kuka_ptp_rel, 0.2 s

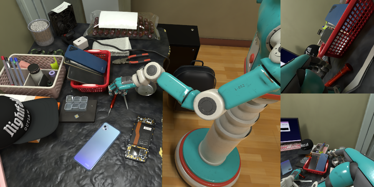R joints 84 44 -37 91 -89 71 -128, 423 -95 344, -5 79 -61, 99 10 5, 63, tips 10 -8 81, 14 69 82, 3 70 83, -8 70 80, -19 69 68. L joints 42 18 -41 72 160 57 -117, 496 157 25, 37 20 -91, -87 -27 -41, 31, tips 6 -7 81, 13 -47 83, 3 -47 83, -8 -48 80, -14 -26 40. Torso joints 299. Camera 300 585 632, 15 -59 -80, -96 -27 2

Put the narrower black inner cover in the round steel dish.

L: PTP_REL {A1 -4.42, A2 5.27, A3 1.13, A4 11.54, A5 0.06, A6 1.01, A7 -0.33}
L: GRIP(30.8)
L: SET_index({index_x 1.4, index_y 0.2, index_z 0.0})
